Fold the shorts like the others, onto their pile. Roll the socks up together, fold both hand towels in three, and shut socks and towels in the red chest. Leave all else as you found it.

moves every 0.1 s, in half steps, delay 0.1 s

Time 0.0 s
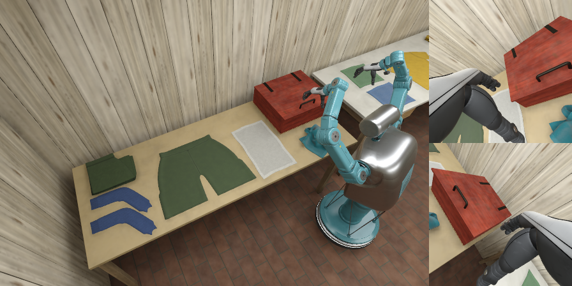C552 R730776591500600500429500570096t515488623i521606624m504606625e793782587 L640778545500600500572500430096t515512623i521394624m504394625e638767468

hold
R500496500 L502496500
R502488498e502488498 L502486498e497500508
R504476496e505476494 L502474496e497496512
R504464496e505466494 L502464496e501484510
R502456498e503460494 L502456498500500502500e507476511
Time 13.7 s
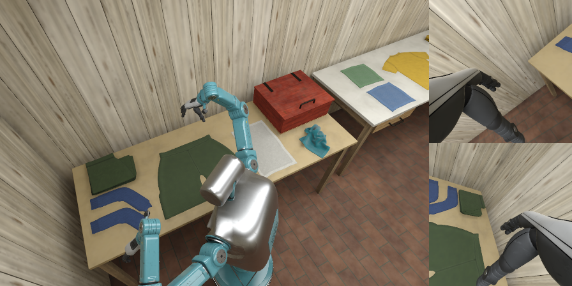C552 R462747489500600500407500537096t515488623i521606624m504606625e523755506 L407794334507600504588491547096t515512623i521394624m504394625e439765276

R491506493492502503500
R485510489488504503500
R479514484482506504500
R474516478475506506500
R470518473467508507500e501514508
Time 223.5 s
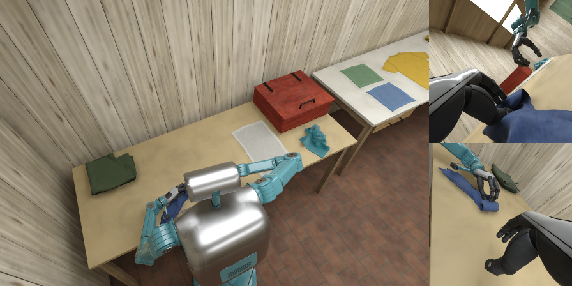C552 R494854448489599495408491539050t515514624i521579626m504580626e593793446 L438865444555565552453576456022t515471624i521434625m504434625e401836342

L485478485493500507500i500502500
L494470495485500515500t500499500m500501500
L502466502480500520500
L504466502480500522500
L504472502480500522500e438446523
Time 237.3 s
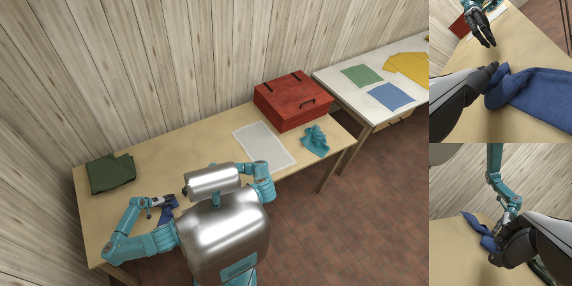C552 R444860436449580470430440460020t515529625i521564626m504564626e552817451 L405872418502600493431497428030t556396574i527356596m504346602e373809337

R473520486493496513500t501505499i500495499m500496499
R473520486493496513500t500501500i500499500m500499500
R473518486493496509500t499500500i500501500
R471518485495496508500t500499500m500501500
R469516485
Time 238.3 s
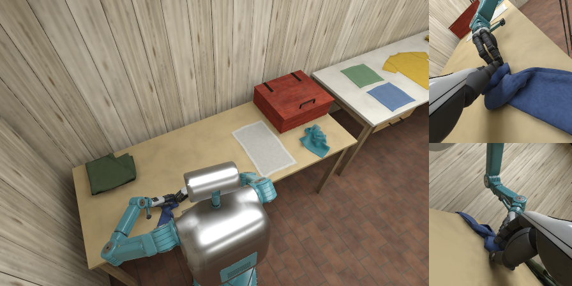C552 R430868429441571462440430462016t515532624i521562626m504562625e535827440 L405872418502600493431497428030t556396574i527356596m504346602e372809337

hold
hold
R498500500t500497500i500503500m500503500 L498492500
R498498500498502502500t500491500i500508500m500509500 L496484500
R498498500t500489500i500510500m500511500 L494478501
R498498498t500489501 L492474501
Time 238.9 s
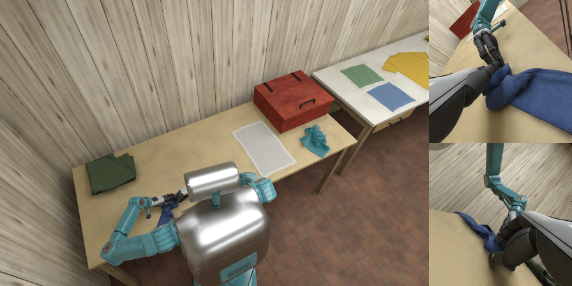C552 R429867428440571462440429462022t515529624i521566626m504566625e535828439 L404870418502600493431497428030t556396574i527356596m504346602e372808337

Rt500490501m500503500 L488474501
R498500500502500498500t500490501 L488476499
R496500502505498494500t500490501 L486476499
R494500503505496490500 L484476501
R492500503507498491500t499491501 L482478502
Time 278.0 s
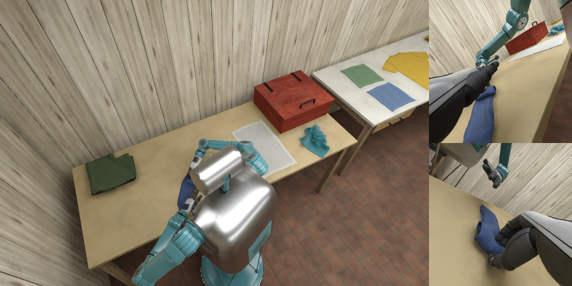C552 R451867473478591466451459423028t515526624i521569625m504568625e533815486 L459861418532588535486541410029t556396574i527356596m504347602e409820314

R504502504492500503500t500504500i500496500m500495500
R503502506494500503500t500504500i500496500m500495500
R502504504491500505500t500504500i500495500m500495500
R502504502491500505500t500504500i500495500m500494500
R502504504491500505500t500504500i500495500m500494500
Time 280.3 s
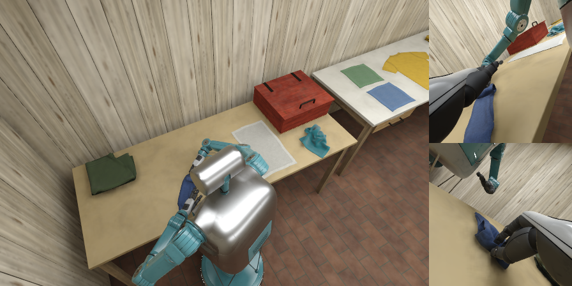C552 R452868475468581450457441432002t515537625i521554626m500554627e529818483 L459861418532588535486541410029t556396574i527356596m504347602e409820314

R500498502507498495500i498472485 L501500488500500498500
R500494504511498493500 L502498482500500496500
R501488506515498491500 L504498480498500496500
R501482506519496490500 L504498478498500496500
R500478504523494486500 L504496478500502496500
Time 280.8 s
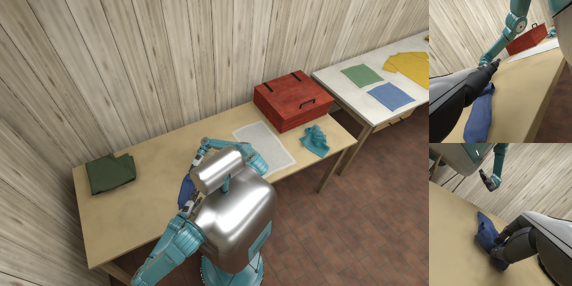C552 R452866476474586457455449426002t515537625i521554626m501554626e531816485 L459861414535587535487541410029t556396574i527356596m504347602e409819311

R500478502525494486500 L504496478500502496500
R498480500525494486500 L504498478500500496500
R498482498527494486500 L504498480500500496500
R496482496527494486500 L504498482500500496500
R496484496527494486500e490470517 L501500488
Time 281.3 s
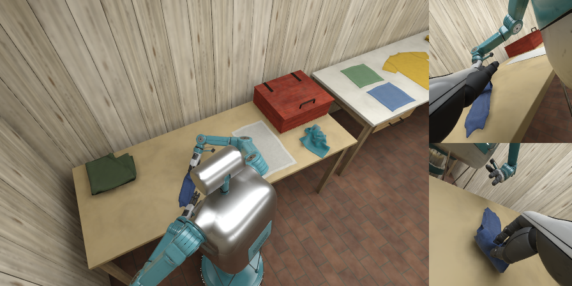C552 R452861477488597478455475414001t515537625i521553626m501553626e533810490 L460860408538586535488542410029t556396574i527356596m504347602e409816306

R497486494527492486500
R499488494527492486500
R497490494527494486500
R497494494527494486500
R497496492527492486500
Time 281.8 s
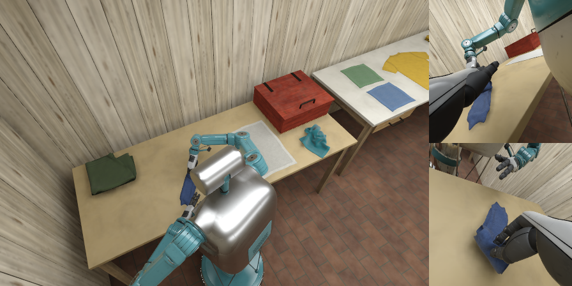C552 R452858476501600503459503409001t515537625i521553626m501552626e529803493 L461860407538585535488542410029t556396574i527356596m504347602e409815305

R497498492527492488500
R497498490527492490500t505540478
R497498488529492491500
R495500488529492489500
R495500486529492489500
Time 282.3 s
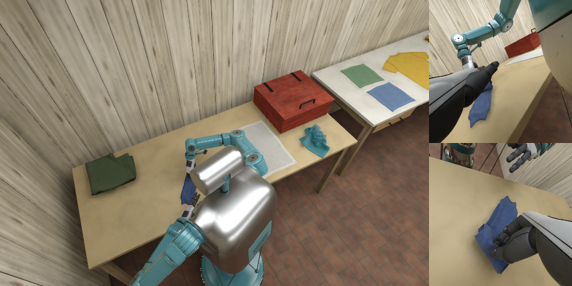C552 R452858475510595529467531411001t516536625i521553626m501552626e522800493 L461860407538585535488542410029t556396574i527356596m504347602e409815305

R495500486529492491500
R497502486529492491500
R495504484529492491500
R496504482529492491500
R496506482529492493500
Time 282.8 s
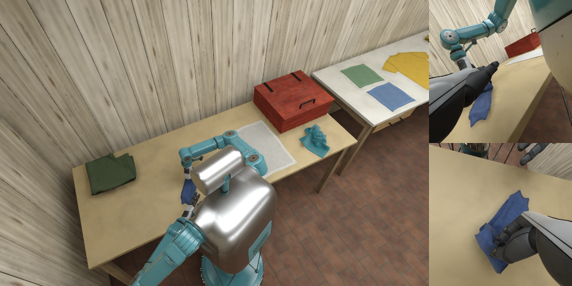C552 R451858472515583554478556420001t516536625i521552626m501552625e512798491 L461860407538585535488542410029t556396574i527356596m504347602e409815305

R496510480529490493500e458494480
R494514477529490493500
R491516469529488495500
R489520461524486496500
R491524461518488498500
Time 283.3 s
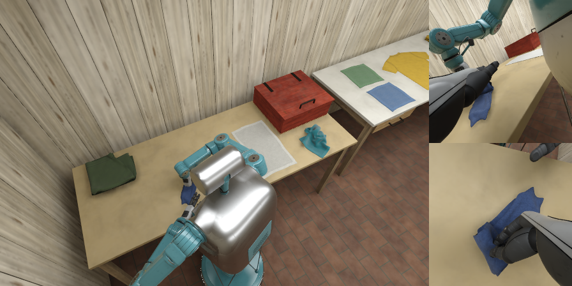C552 R449860466513564575489577437001t516536625i521552626m501551625e501798484 L461860407538585535488542410029t556396574i527356596m504347602e409815305

R493526467510492497500
R494524475504494498500
R495520484502496500500t504541478
R497512492
R498506496500498500500
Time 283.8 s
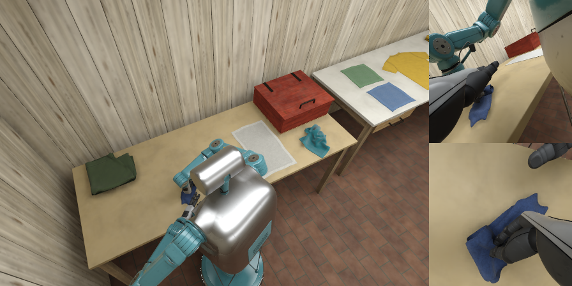C552 R447866459509558581494581442001t516536625i521552626m501551625e494801477 L461860407538585535488542410029t556396574i527356596m504347602e409815305

hold
hold
hold
R500498502t504538481i498477488m504488494
R500496504t501522491i499490495m503497497
R502494504t499500497i500508499m501510499
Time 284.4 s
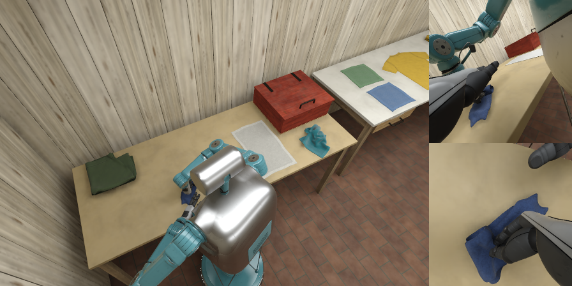C552 R447866459509558581494581442001t517536625i521552626m506552626e494802477 L461860407538585535488542410029t556396574i527356596m504347602e409815305

R502494504t498491499i500514499m498514499
R500494504t498489500i500514500m499514500
R500494504t498489501m499510501
R500496502t499496501i500503501m499507501
R500496504t500500501m500505501
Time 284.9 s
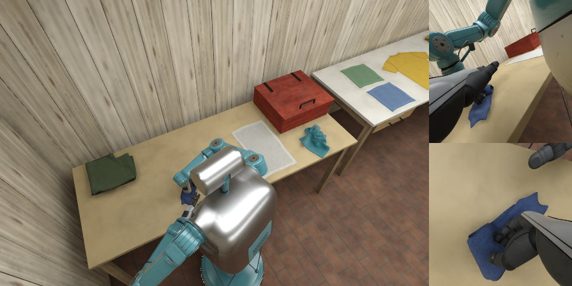C552 R447864460509558581494581442027t515526624i521568625m504567625e494801478 L461860407538585535488542410029t556396574i527356596m504347602e409815305

R500496504t500502500
R500494502
R499496488i500499500
R498496476m500500501
R497494472496502500500m500498500
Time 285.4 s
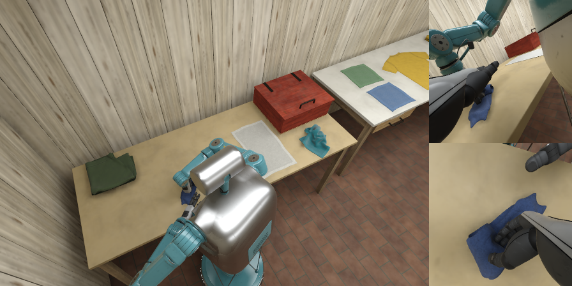C552 R447863459509558581494581442027t515527625i521567626m504571625e494800478 L461860407538585535488542410029t556396574i527356596m504347602e409815305

R496490478492502501500m500497500
R499480488484502503500m500497500
R500470498476504504500m500498500
R500466504472506503500
R500466504472506503500
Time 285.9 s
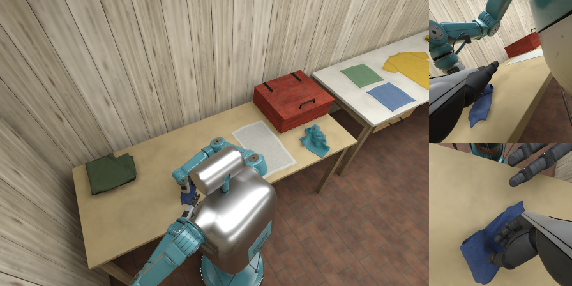C552 R446859455509567573492574433025t515527625i521567626m504567626e495800479 L461860407538585535488542410029t556396574i527356596m504347602e409815305

R499474506473506506500
R499482506473506506500
R501488508473508506500
R501492510473508508500
R503494512473508508500
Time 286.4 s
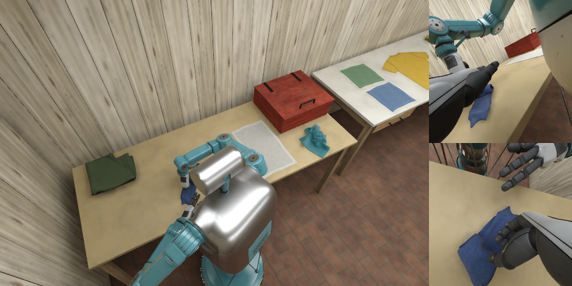C552 R446853456509586551483552416025t515527625i521567626m504567626e503799486 L461860407538585535488542410029t556396574i527356596m504347602e409815305

R503492514473508508500
R503492516473508508500
R502494518473508508500
R504496520473506508500
R504496522473506506500
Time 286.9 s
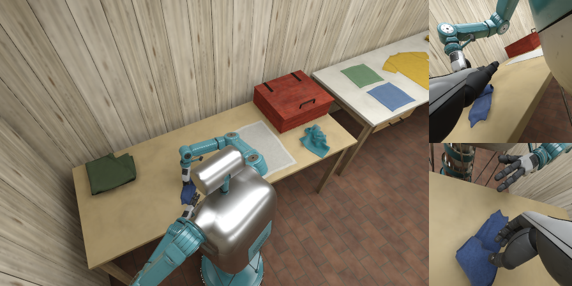C552 R447852459505596527473528408025t515527625i521567626m504567626e514801490 L461860407538585535488542410029t556396574i527356596m504347602e409815305

R504496524473508506500
R504498526473508508500
R505498529473508508500
R505500529473508508500
R506500527475506508500
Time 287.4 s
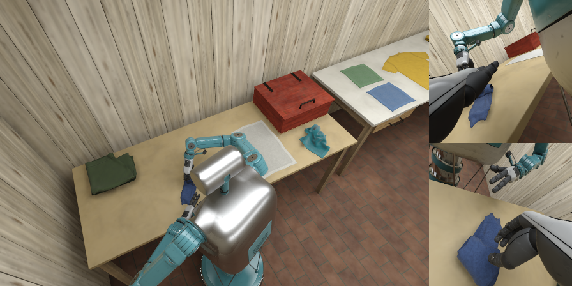C552 R448851464500600505467505406025t515527625i521567626m504567626e523803492 L461860407538585535488542410029t556396574i527356596m504347602e409815305

R506500525479506506500
R504500518486504503500
R503500514490502503500
hold
hold
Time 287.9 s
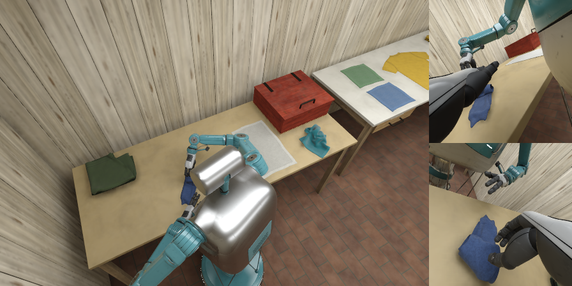C552 R449851469495599487463486408025t515527625i521567626m504567626e527805492 L461860407538585535488542410029t556396574i527356596m504347602e409815305

hold
R504502504496502502500t500495500i500505500m500504500
R509502511490502503500t500491500i500508500m500508500
R513506513486504505500e518502502
R513510513483504507500
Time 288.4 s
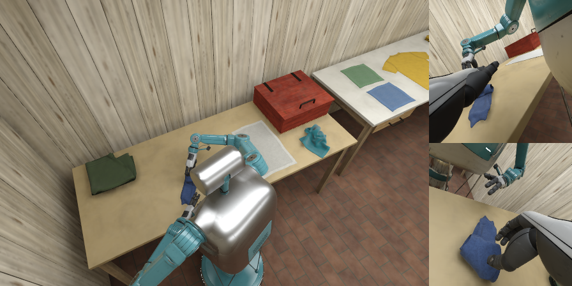C552 R450851471493598482462481410037t515521625i521573626m504573626e528806491 L461860407538585535488542410029t556396574i527356596m504347602e409815305

R511516511483504509500
R509518509483504509500
R507522507483504507500
R505524507483504507500
R504526504481504508500
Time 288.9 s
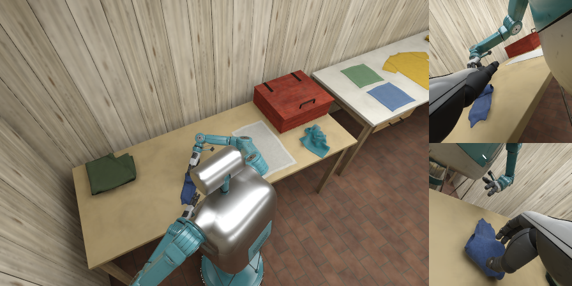C552 R452855473486594469461466415041t515518625i521575626m504575626e532809490 L461860407538585535488542410029t556396574i527356596m504347602e409815305

R502528502483502507500
R500532498492502503500
R496534496
R495532491504500498500
R495528490506500497500
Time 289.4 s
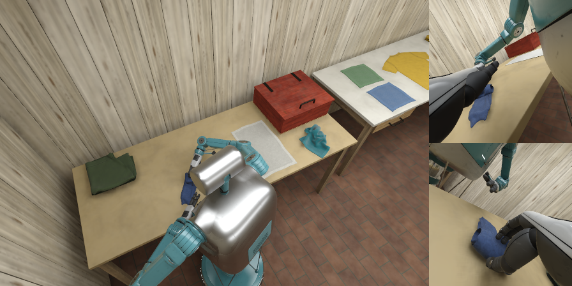C552 R452864472481589459460455420042t515518625i521575626m504575626e530814486 L461860407538585535488542410029t556396574i527356596m504347602e409815305

R497516492
hold
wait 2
R502502502t501507500i500494500m500494500
R503502506498500502500
R503502506496500504500t500506500i500494500m500494500
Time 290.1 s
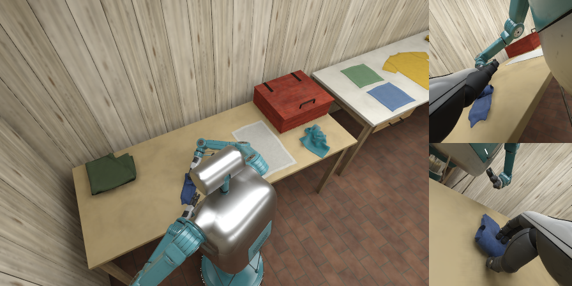C552 R452867471482590462460457419041t515519625i521574626m504575626e529815485 L461860407538585535488542410029t556396574i527356596m504347602e409815305

R502504504496500504500t500505500i500493500m500494500
R502504504496500504500t500505500i500493500m500494500
R501504506494500501500t500505500i500493499m500493499
R503504506494500501500t500505500i500492499m500493499
R502504504494500503500t500505499i500493499m500493499
